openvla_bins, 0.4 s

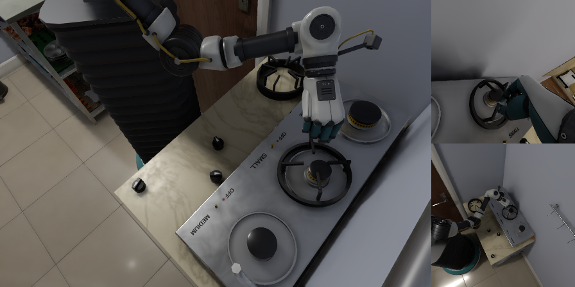R 239 -18 581, 10 63 77, 2 77 -64, 0, tips 15 38 125, 16 58 126, 6 44 74, -9 40 66, -21 39 59. Base. Camera 683, -9 -53 -84

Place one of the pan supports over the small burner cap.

128 128 128 128 128 128 60 128 109 128 127 145 128 128 128 128 128 128 128 128 128 128 128 128 128
